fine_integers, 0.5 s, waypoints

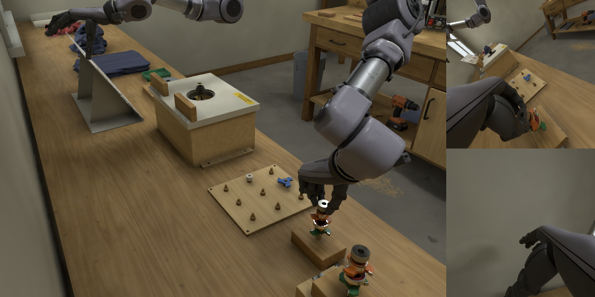R 680 -174 1189, 58 -12 -80, 66 -50 56, 96, tips 15 -12 123, 26 105 124, 5 106 125, -16 106 122, -40 102 103. L 352 527 974, 0 1 -100, 14 99 1, 18, tips 15 -30 124, 22 -64 126, 5 -62 125, -12 -42 56, -28 -40 51. Base. Camera 795 920 1463, -40 -75 -53, -87 49 -3
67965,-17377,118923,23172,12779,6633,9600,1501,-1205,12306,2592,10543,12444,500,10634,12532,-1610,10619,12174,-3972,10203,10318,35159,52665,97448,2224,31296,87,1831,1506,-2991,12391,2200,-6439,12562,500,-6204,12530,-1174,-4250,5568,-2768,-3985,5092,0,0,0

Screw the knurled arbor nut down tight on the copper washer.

67994,-17359,118934,23176,12784,6636,9600,1499,-1201,12307,2592,10539,12445,500,10631,12533,-1610,10615,12175,-3972,10200,10320,35114,52700,97500,1551,31404,16,1958,1559,-2891,12407,2199,-6533,12561,500,-6296,12530,-1158,-4212,5587,-2737,-3953,5111,-3,-10,-1
